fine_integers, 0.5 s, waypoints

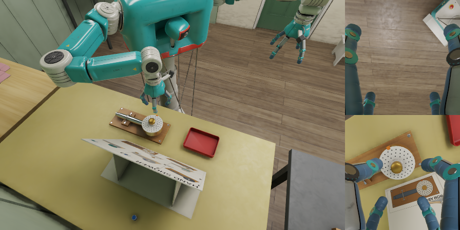R 382 -217 205, 0 0 -100, 88 -48 1, 70, tips 0 -42 123, 41 0 123, 0 41 123, -41 0 123. L 468 344 326, 0 0 -100, 0 -100 0, 126, tips 0 73 123, 73 0 123, 0 -73 123, -73 0 123. Base. Camera 860 -363 792, -54 24 -81, 44 90 -2
38188,-21691,20481,26951,16033,18,7002,0,-4249,12300,4110,0,12311,0,4093,12289,-4111,0,12311,46761,34441,32643,31411,-3,-34,12610,0,7272,12312,7280,0,12308,0,-7278,12309,-7280,0,12308,0,0,0

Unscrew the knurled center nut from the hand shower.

37354,-25601,16629,31131,3827,45,7094,0,-4211,12299,4203,0,12314,0,4168,12301,-4204,0,12314,46763,34450,32608,31416,-4,-15,12610,0,7273,12311,7280,0,12308,0,-7278,12309,-7280,0,12308,21,0,0
